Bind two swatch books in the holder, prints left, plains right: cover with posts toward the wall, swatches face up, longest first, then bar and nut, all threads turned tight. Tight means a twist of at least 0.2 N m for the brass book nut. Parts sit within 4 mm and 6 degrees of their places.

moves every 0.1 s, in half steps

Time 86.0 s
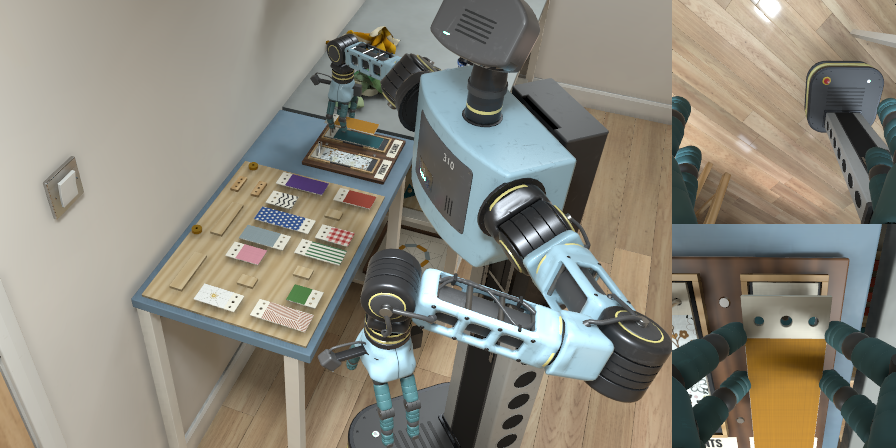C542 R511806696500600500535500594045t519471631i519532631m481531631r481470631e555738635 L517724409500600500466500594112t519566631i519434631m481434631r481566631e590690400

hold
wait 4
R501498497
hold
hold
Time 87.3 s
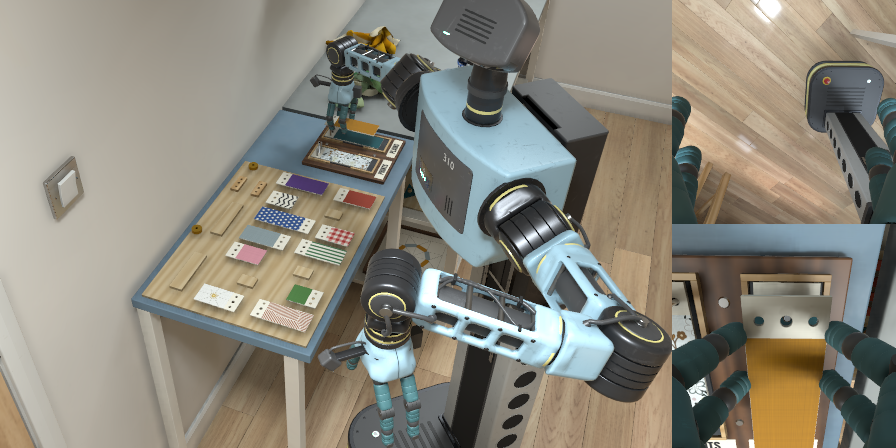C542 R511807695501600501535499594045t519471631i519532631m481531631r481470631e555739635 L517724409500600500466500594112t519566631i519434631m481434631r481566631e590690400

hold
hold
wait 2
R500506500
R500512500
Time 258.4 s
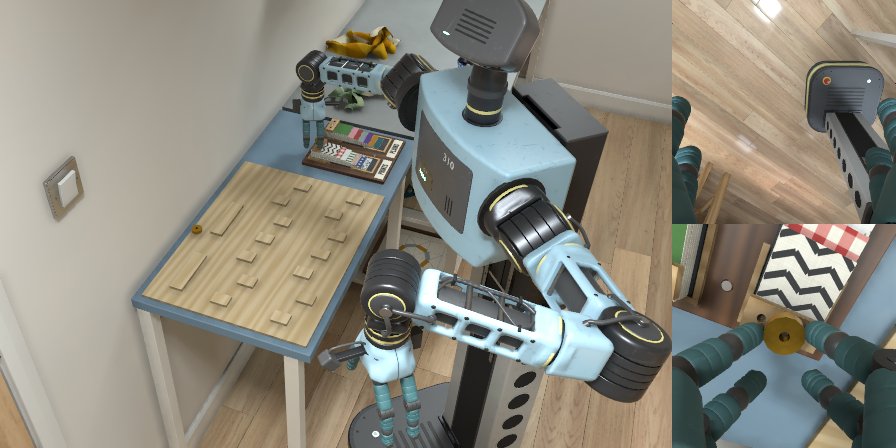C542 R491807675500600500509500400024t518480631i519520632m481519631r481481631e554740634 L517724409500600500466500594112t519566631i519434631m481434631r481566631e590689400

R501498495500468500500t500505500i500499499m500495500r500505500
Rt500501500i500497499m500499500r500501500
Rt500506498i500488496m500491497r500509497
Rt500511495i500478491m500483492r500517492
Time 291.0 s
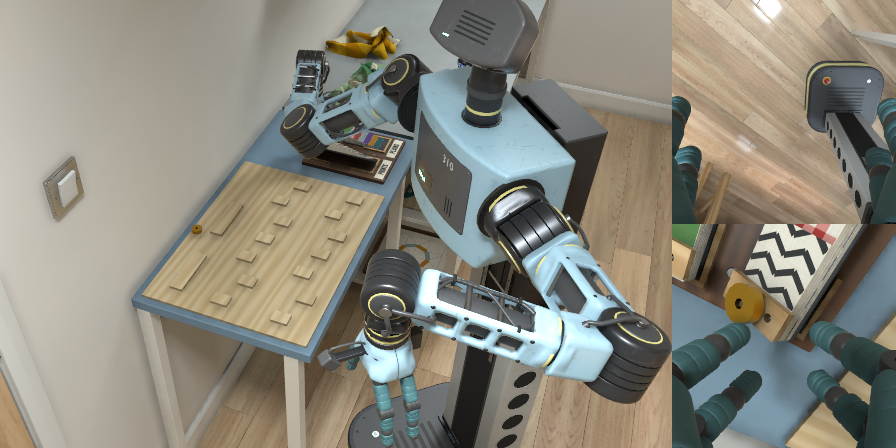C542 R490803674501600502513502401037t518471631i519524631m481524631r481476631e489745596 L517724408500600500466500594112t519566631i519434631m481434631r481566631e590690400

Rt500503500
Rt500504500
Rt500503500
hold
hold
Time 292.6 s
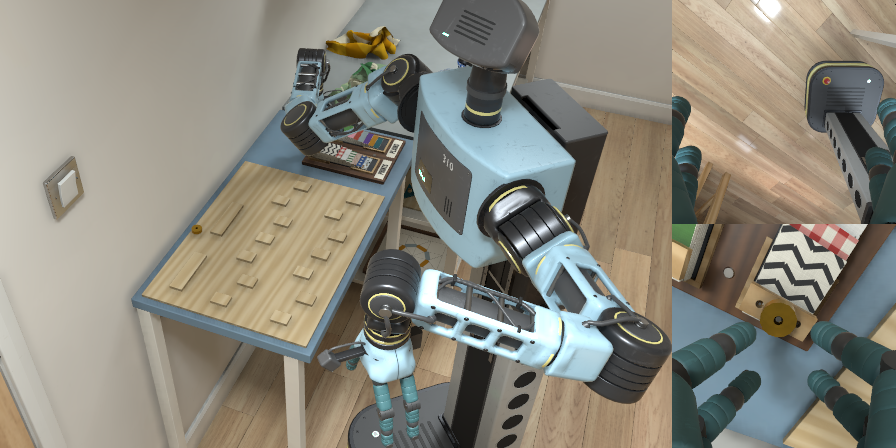C542 R490803674500600499515499401033t519476631i519524631m481524631r481476631e489745598 L517724408500600500466500594112t519566631i519434631m481434631r481566631e590690400

R514524488501408502500t500500501i500499500m500499500r500501500
R517518486501378502500t500507498i500488497m500488497r500512497
R517512486501360502500t500499501i500502501m500503501r500497501
R521510488501352502500e550552487
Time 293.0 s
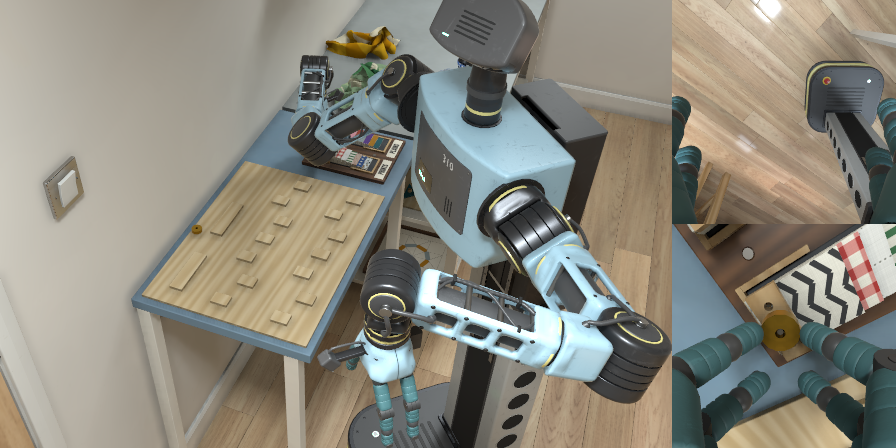C542 R493807671500600500570500429021t519480630i519517629m481517629r481483630e494751595 L517724408500600500466500594112t519566631i519434631m481434631r481566631e590690400

R523510492501350502500t500496502i500506502
R526508497500354500500t500498501
R523506500500382500500t500500499
R517504502500416500500t500507499i500495500m500495500r500505500
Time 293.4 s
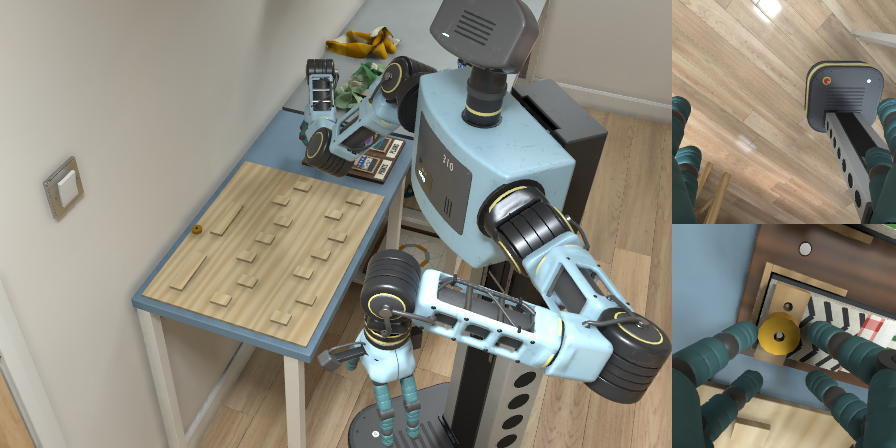C542 R496808670500600500600500504030t519477632i519523631m481523631r481477631e503759595 L517724408500600500466500594112t519566631i519434631m481434631r481566631e590690400

R510502501501452502500t500506499m500495500
R505500501t500499500i500495500r500505500
Rt500498500i500495500m500495500r500505500
Ri500495500m500495500r500505500
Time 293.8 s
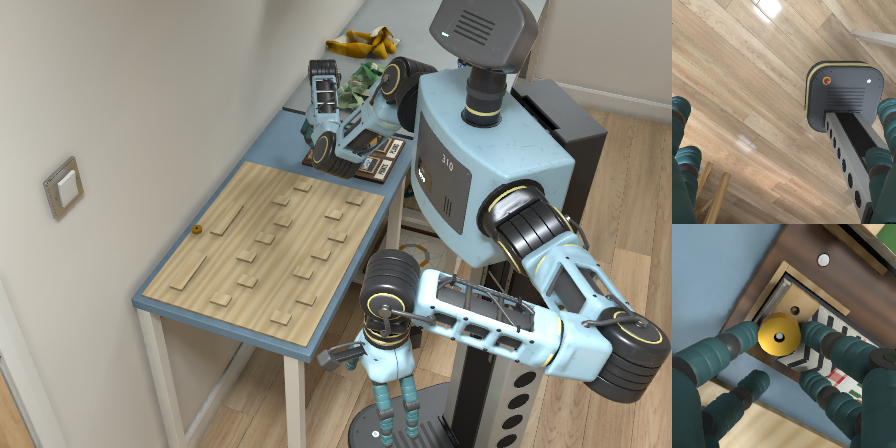C542 R497808671500600501597500525024t519477631i519517631m481518631r481483631e506760595 L517724408501600500466500594112t519566631i519434631m481434631r481566631e590690400

Rt500501500i500499500m500499500r500501500
Rt500512496i500485494m500487494r500514494
Rt500522491i500472484m500473485r500527485
Rt500528487i500463476m500466478r500534477
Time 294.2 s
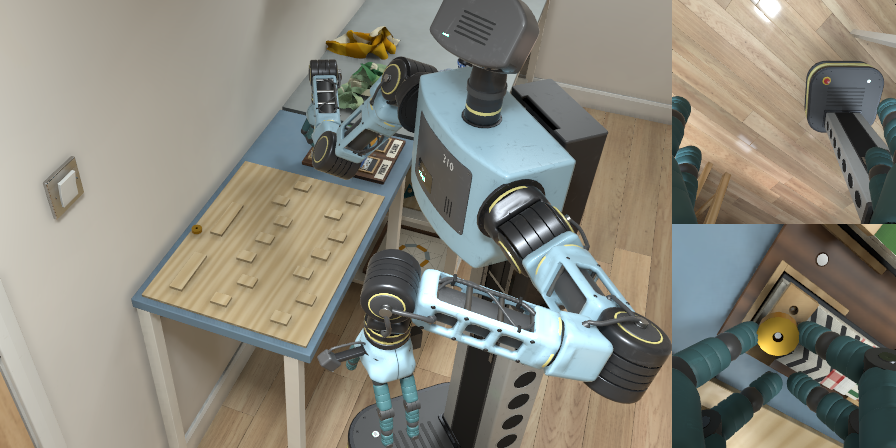C542 R497808671500600500597500524019t519479630i519514631m481506627r481495627e506760595 L517724408500600500466500594112t519566631i519434631m481434631r481566631e590690400

Ri500464476m500475483r500525482
Ri500463476m500475483r500525483
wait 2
Rt500514495i500480490m500487492r500514492
Rt500501500i500501500m500501500r500500499
Rt500498500i500502500m500502500r500498500
Rt500496500i500504500m500503500r500496500
hold
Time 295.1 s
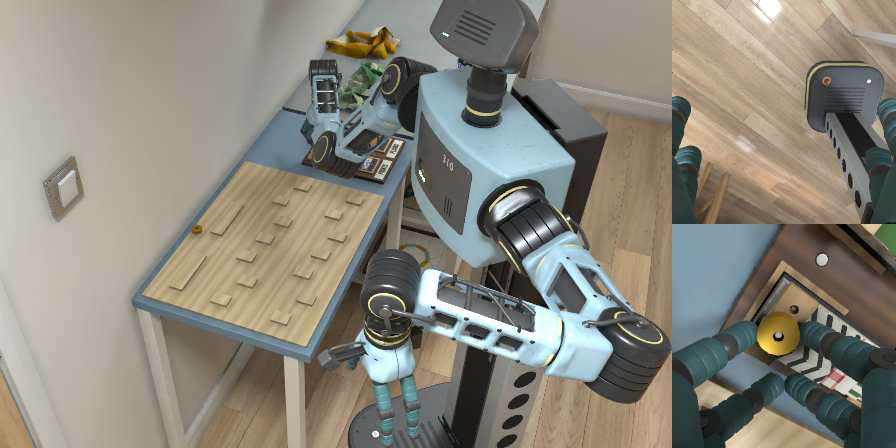C542 R497808671500600501597500524025t519476630i519518631m481508627r481492627e506760595 L517724408500600500466500594112t519566631i519434631m481434631r481566631e590690400

Rm500502500
Rt500501500i500504500m500508502r500492502
Rt499502500i500504500m500511503r500490503
R500498500m500511503r500489503
R498494501499498498500
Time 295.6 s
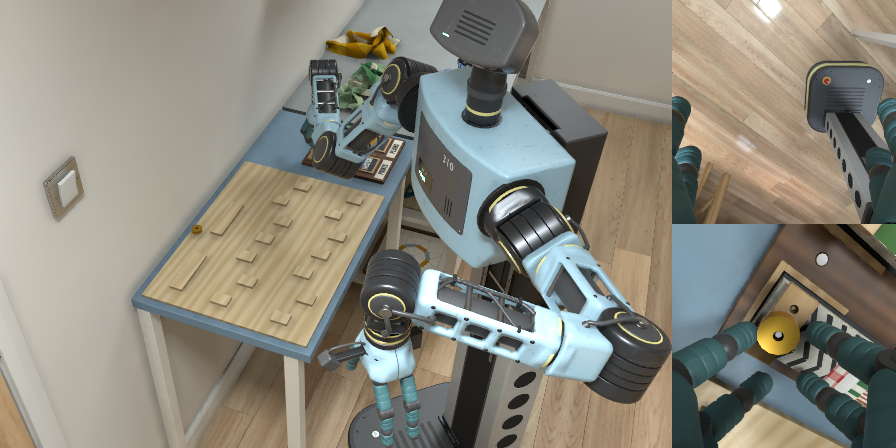C542 R497808671500600501597500524029t519477630i519522631m481518629r481483629e506760595 L517724408500600500466500594112t519566631i519434631m481434631r481566631e590690400

R498492501497496499500
R498492501t500500501m500502501r500498501
R500494500500496500500m500502501r500498501
hold
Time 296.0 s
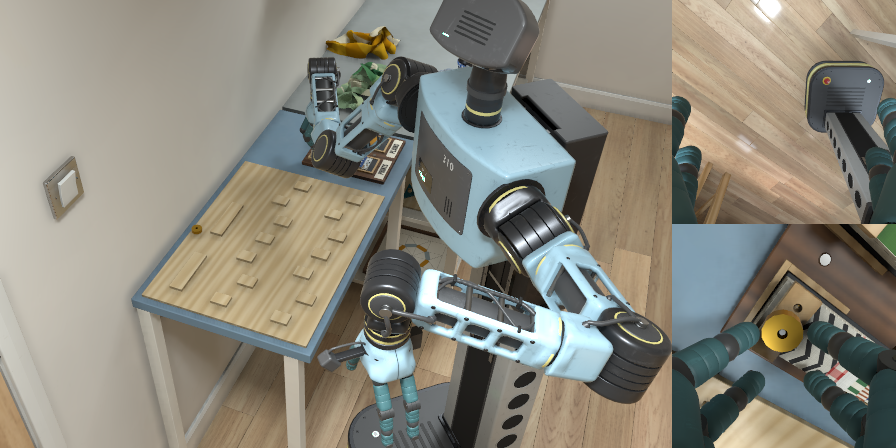C542 R497807671500600499597500526029t518477631i519522631m481522631r481478631e506760596 L517724408500600500466500594112t519566631i519434631m481434631r481566631e590690400

hold
Rr500499500
Rt500506500i500496500m500495500r500505500
hold
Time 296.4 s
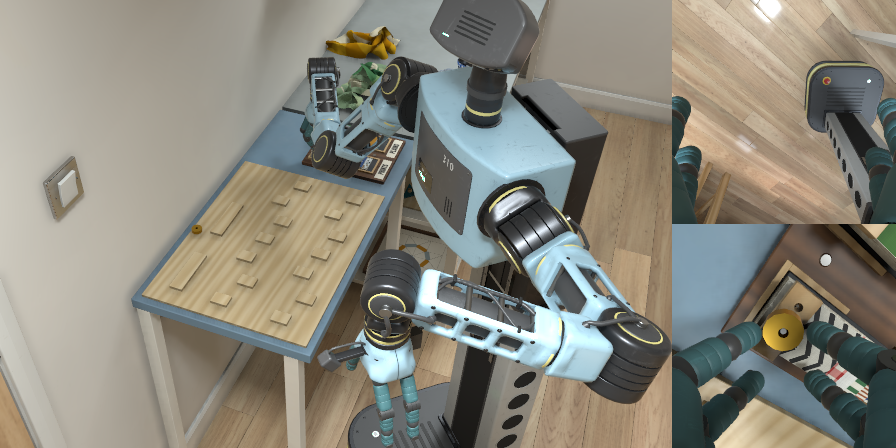C542 R497807671500600500596500527025t518480631i519521631m481520631r481480631e506760595 L517724408500600500466500594112t519566631i519434631m481434631r481566631e590690400

Rt500506500i500496500
Rt500500499i500496500m500495500r500505500
Ri500501500r500505500
Rt500508497i500492497m500493497r500507497
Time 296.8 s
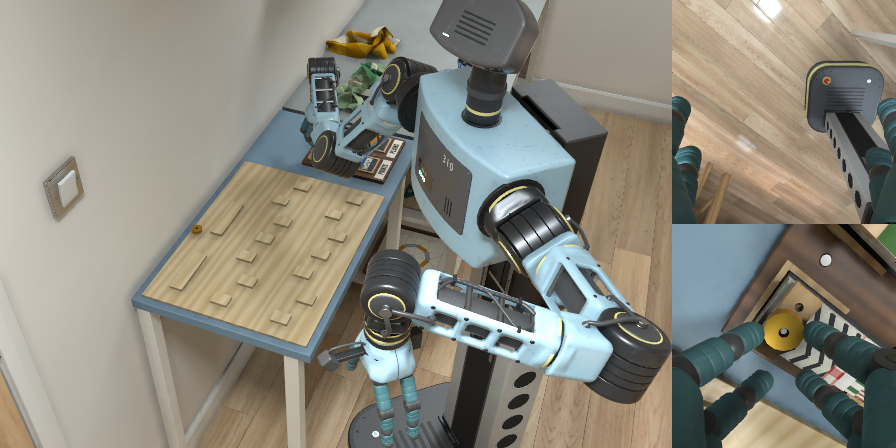C542 R497807671500600500596500527023t518480631i519520631m481515631r481485631e506760595 L517724408500600500466500594112t519566631i519434631m481434631r481566631e590690400

Rt500519493i500477490m500479490r500521490
Rt500527487i500464480m500468480r500531480
Rt500527486i500462477m500472481r500528481
Rt500525488i500463478m500476484r500524484
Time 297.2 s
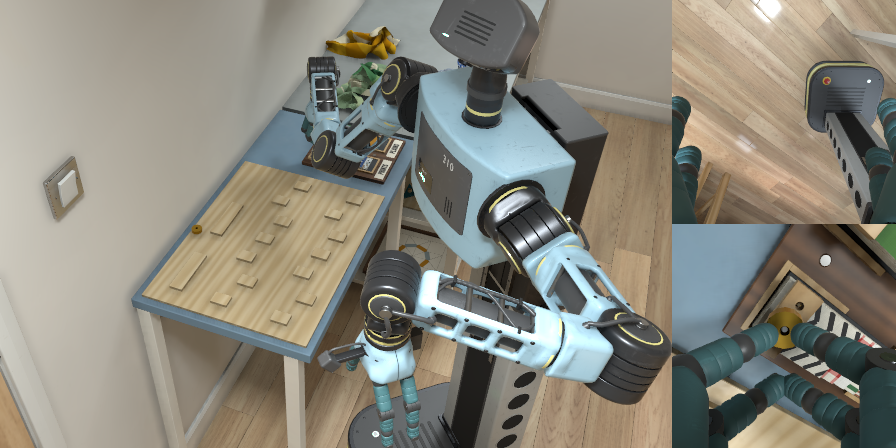C542 R497806671500600501596500527007t519489628i519512628m481505626r481495626e505760595 L517724408500600500466500594112t519566631i519434631m481434631r481566631e590690400

Ri500470481
Rt500521489i500469480m500476483r500524483
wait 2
R498504501497520499500
R496504500497542499500
R493504500497560499500
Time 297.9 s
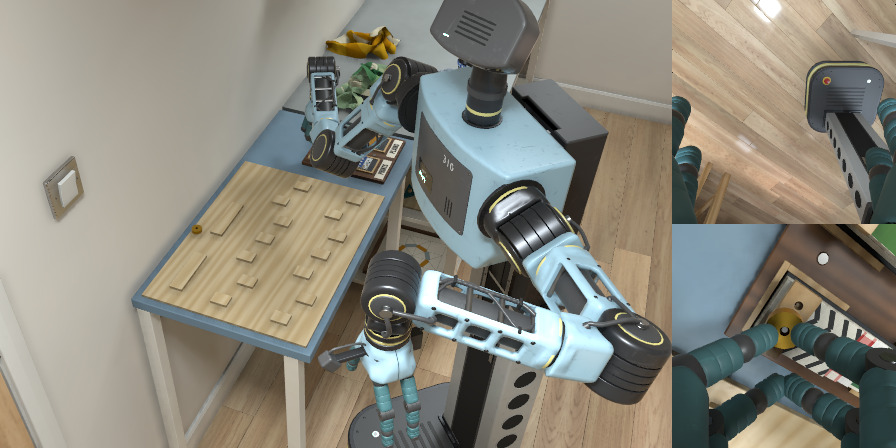C542 R496806671500600500598500518007t518489628i519512629m481505626r481495626e504759595 L517724408500600500466500594112t519566631i519434631m481434631r481566631e590690400

R493504500498568501500
R491506501498570501500
R491506501500566500500
R504500502500486500500
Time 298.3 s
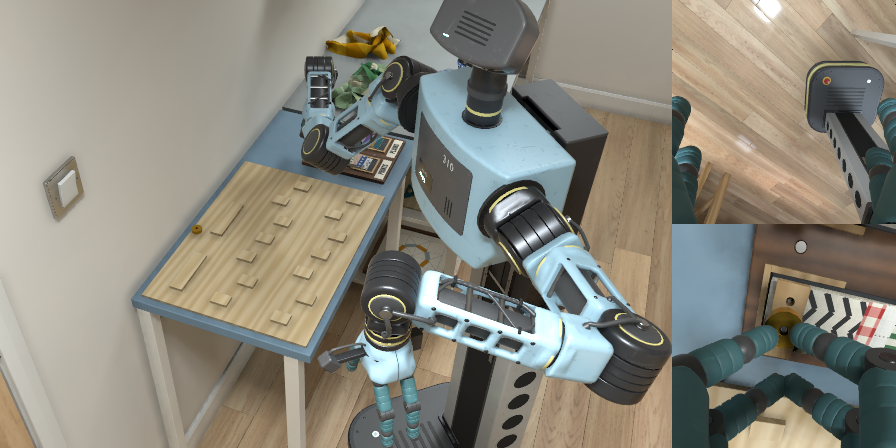C542 R494806671500600500598500480007t517489628i519511628m481505626r481495626e499756595 L517724408500600500466500594112t519566631i519434631m481434631r481566631e590690400

hold
hold
hold
hold
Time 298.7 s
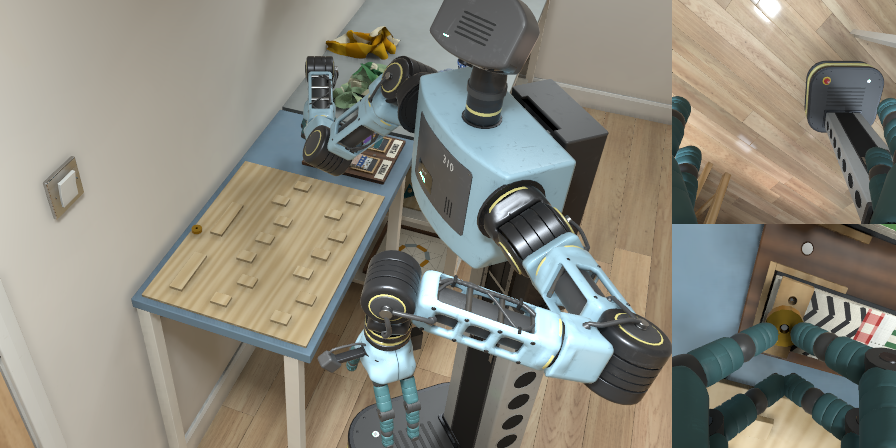C542 R495806670500600500600500495007t519489629i519512629m481505626r481495626e501757595 L517724408500600500466500594112t519566631i519434631m481434631r481566631e590690400

R499502503500514500500t500520489i500470481m500477484r500523484
R498502504500528500500
R495502503500538500500t500520490i500471482m500478485r500522485
R497502502500536500500
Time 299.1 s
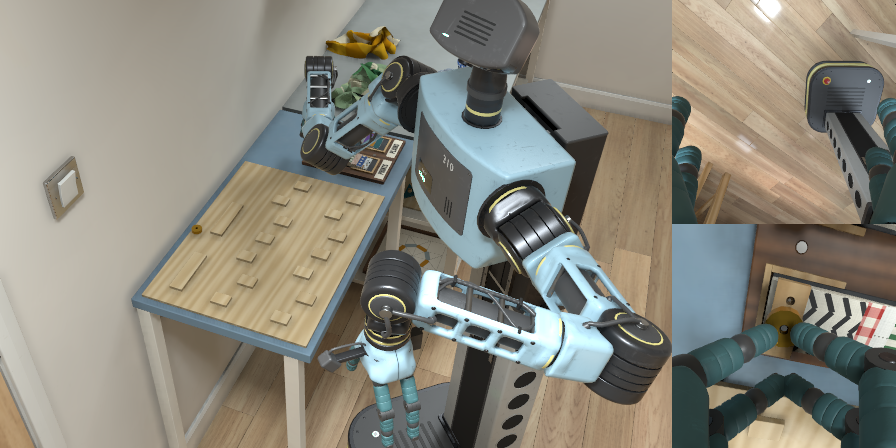C542 R495806671500600500599500483007t518489629i519512629m481505626r481495626e499756595 L517724408500600500466500594112t519566631i519434631m481434631r481566631e590690400

R498502501500526500500
R501502502t501519490i500472483m500479486r500521486
Rm500479487r500521487
Rt501518491i500473484m500480487
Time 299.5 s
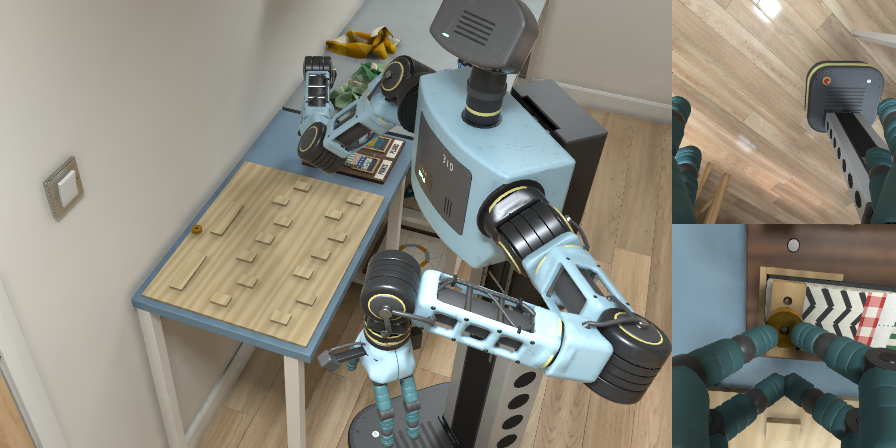C542 R494806671500600500596500473007t517489629i519512629m481505626r481495627e498755595 L517724408500600500466500594112t519566631i519434631m481434631r481566631e590690400

Rr500520487
hold
Rt501515493i500476487m500483490r500517490
Rt501505498i500489495m500496498r500504498
Rt501492502i500506501m500513504r500487504
Rt501487502i500512502m500519504r500481504
Rt501485503i500515503
Rt501487502i500511502
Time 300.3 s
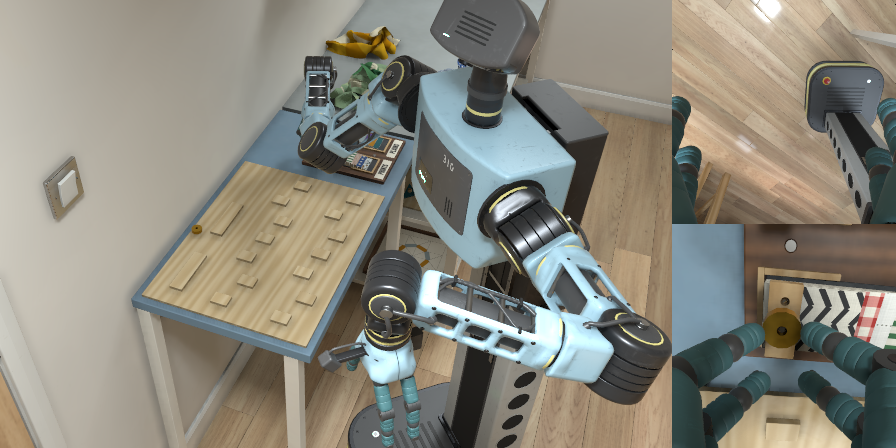C542 R494806671500600500596500472027t518478631i519521631m481520630r481480630e498755595 L517724408500600500466500594112t519566631i519434631m481434631r481566631e590690400

Rt501496501i500504501
Rt500501500
hold
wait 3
R501496502
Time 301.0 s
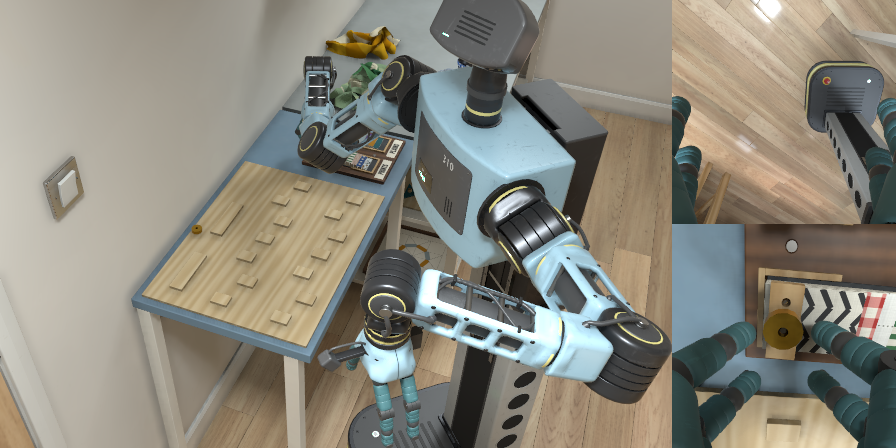C542 R494806671500600500596500472034t518475632i519525631m481524631r481476631e498755595 L517724408500600500466500594112t519566631i519434631m481434631r481566631e590690400

R501492502
R503488501
R502486499500498500500t500502499i500498499
R497490495500490500500m500499500r500501500
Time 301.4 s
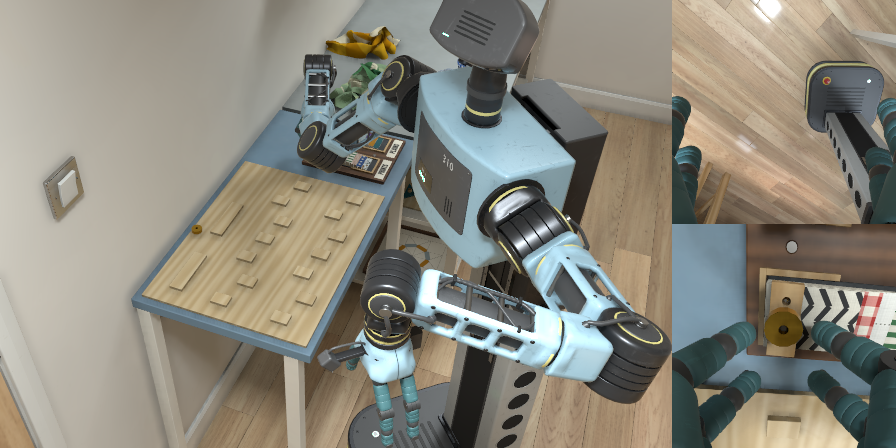C542 R494805671500600500596500472033t518475631i519525631m481524631r481476631e498755595 L517724408500600500466500594112t519566631i519434631m481434631r481566631e590690400

R490494490501478502500t500501500i500499500
R477500476502454503500
R463500464503432505500
R449502446503404505500e523528455
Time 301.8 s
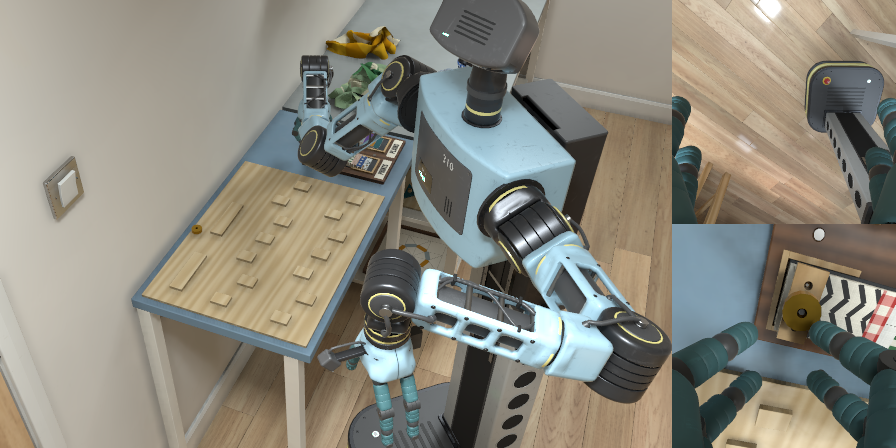C542 R491804668498600501600502494031t518476631i519524631m481523631r481477631e499756592 L517724409500600500466500594112t519566631i519434631m481434631r481566631e590690400

R438500436506386506500e531532450
R431502429508372507500
R428500426509368508500
R426500427511366507500
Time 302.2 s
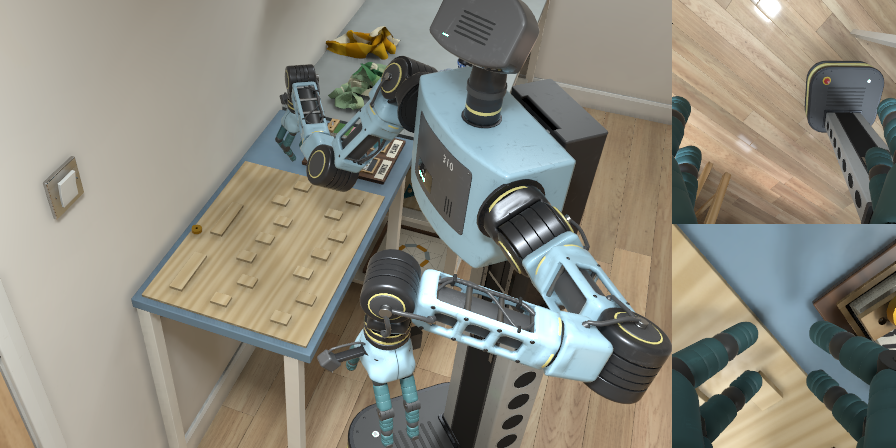C542 R479804657494600503581503559031t518476631i519524631m481523631r481477631e504762583 L517724408500600500466500594112t519566631i519434631m481434631r481566631e590690400

R425500425513366506500
R425502425515366505500
R427502424516366504500
R428500426518368503500
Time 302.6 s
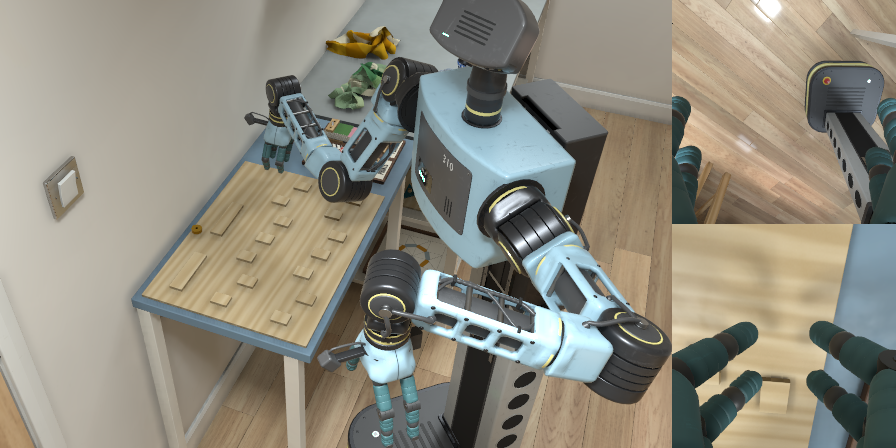C542 R466804645489599506516496599031t518476631i519524631m481523631r481477631e511766578 L517724408500600500466500594112t519566631i519434631m481434631r481566631e590690400

R425500425521368504500
R425500425523368503500
R425502425524368502500
R426502427526368501500
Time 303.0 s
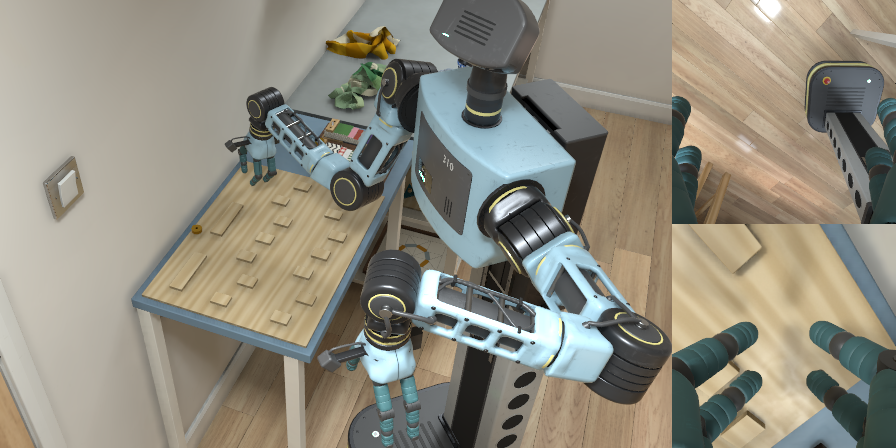C542 R453804632483598508444484581031t518476631i519524631m481523631r481477631e517768577 L517724408500600500466500594112t519566631i519434631m481434631r481566631e590690400

R426502427528368500500
R428500426530368499500
R426500427531368498500
R426500427534370499500
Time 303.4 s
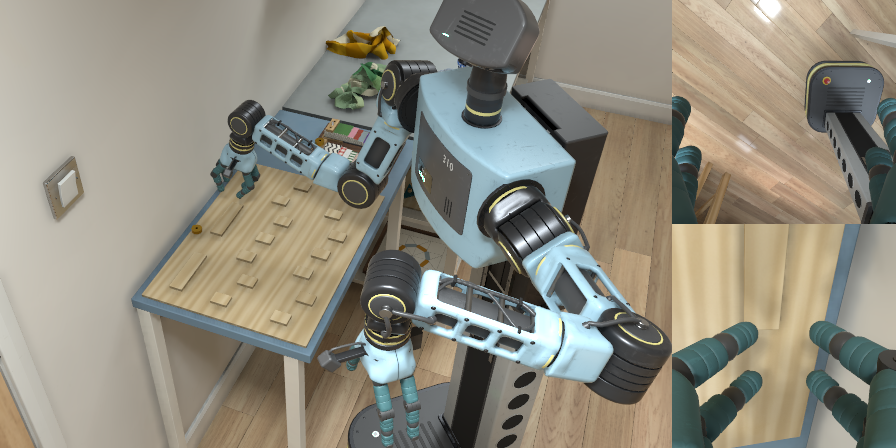C542 R440804620478597510404476516031t518476631i519524631m481523631r481477631e520769583 L517724408500600500466500594112t519566631i519434631m481434631r481566631e590690400

R426500427536370498500
R426500427537370497500
R429500428537374497500
R434504434535384496500
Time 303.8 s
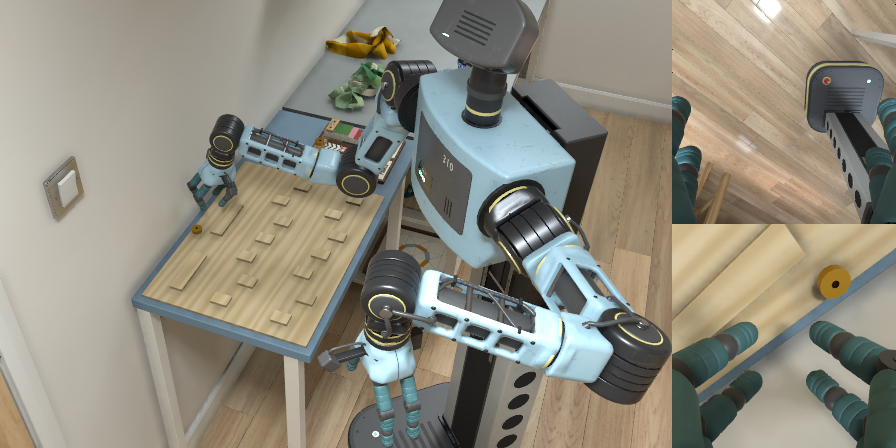C542 R427804607472595512420484442031t518476631i519524631m481523631r481477631e517767590 L517724408500600500466500594112t519566631i519434631m481434631r481566631e590690400

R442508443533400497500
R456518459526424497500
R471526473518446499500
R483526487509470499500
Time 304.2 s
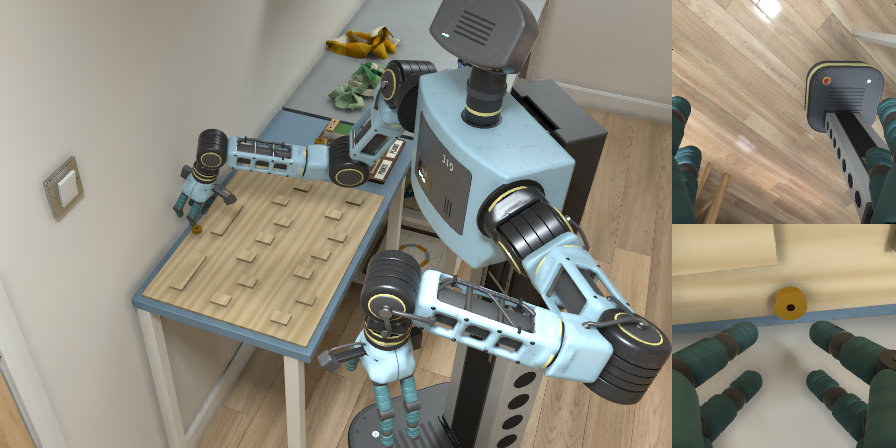C542 R419807599469594513458499409031t518476631i519524631m481523631r481477631e512764594 L517724408500600500466500594112t519566631i519434631m481434631r481566631e590690400

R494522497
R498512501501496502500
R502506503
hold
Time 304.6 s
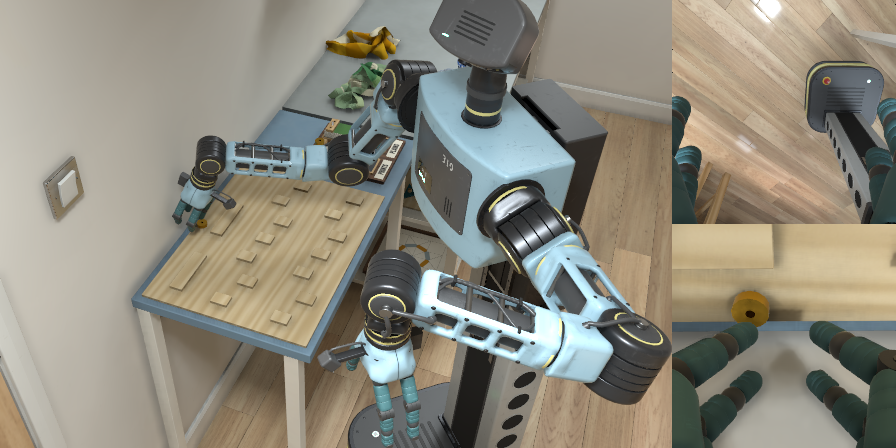C542 R418810598468594513463500407031t518476631i519524631m481523631r481477631e512764595 L517724408500600500466500594112t519566631i519434631m481434631r481566631e590690400

hold
hold
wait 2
R504498507498500497500
R507498517498500492500
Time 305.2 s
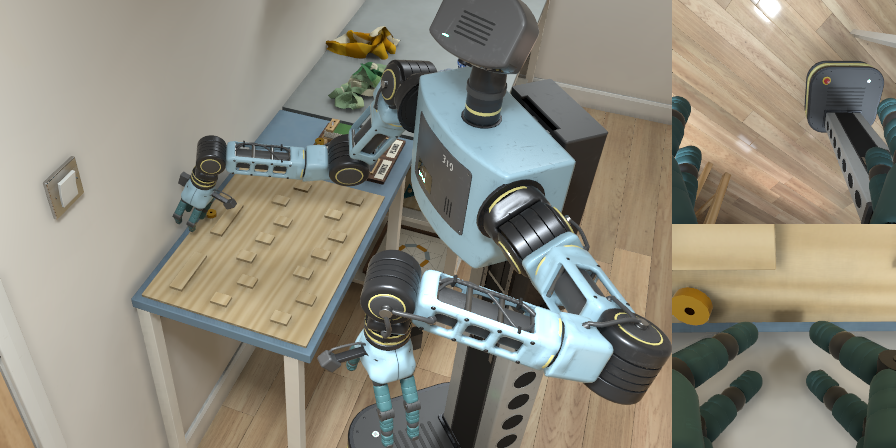C542 R418810599468594512463500407031t518476631i519524631m481523631r481477631e512764595 L517724408500600500466500594112t519566631i519434631m481434631r481566631e590690400

R514498536494500485500
R519500554492500477500
R523502565489500472500
R524502567489502469500
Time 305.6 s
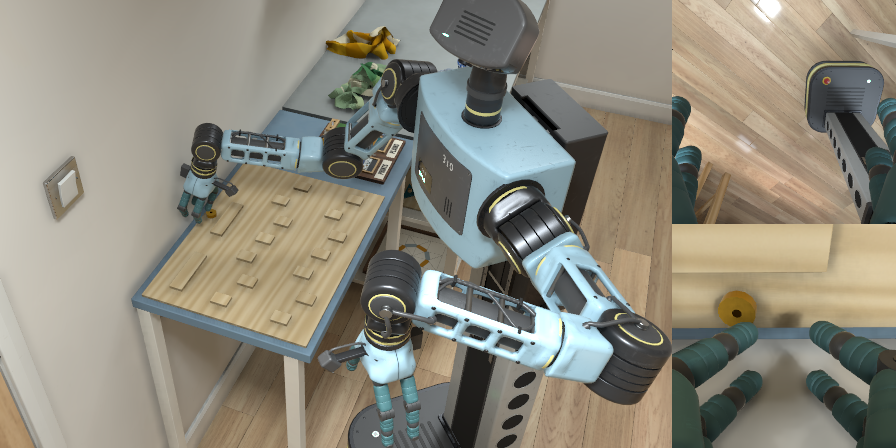C542 R421810607481598508463500407031t518476631i519524631m481523631r481477631e509761598 L517724408500600500466500594112t519566631i519434631m481434631r481566631e590690400

R521502553491502475500
R516502537495502482500
R509500520497500490500
hold
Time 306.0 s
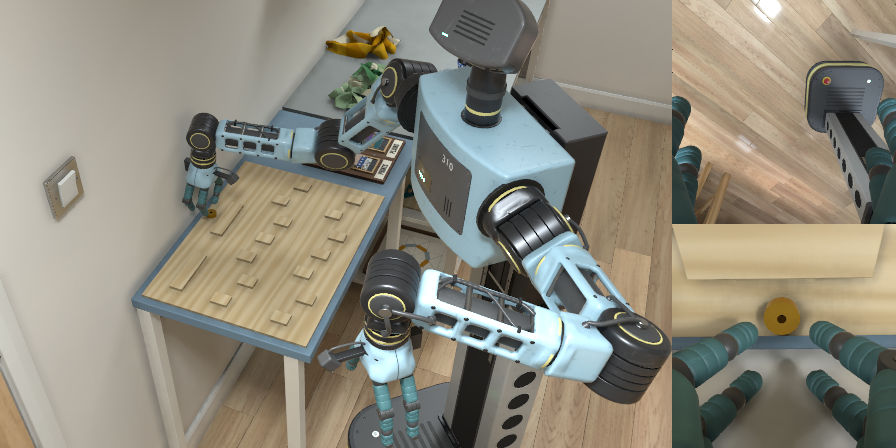C542 R424811613490599504463500407031t518476631i519524631m481523631r481477631e505758601 L517724408500600500466500594112t519566631i519434631m481434631r481566631e590690400

hold
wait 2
R502506499
R503514498
R503522498
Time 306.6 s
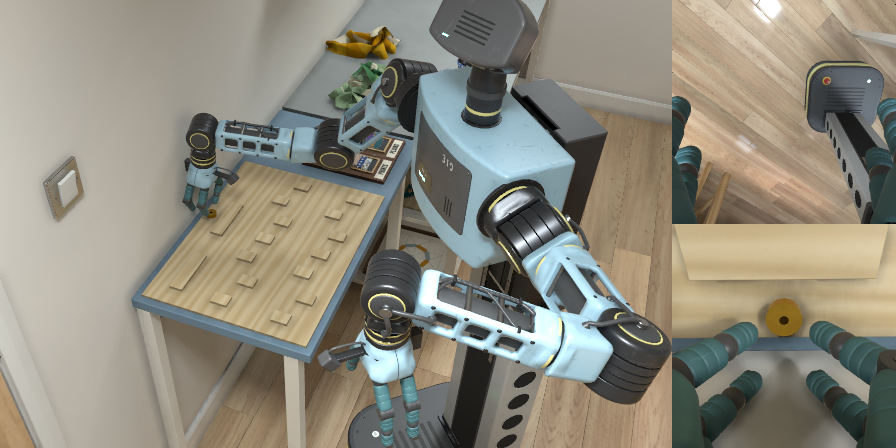C542 R424812613491599504463500407031t518476631i519524631m481523631r481477631e505758601 L517724408500600500466500594112t519566631i519434631m481434631r481566631e590690400

R503526501
R503522501
R501516502
R502510499
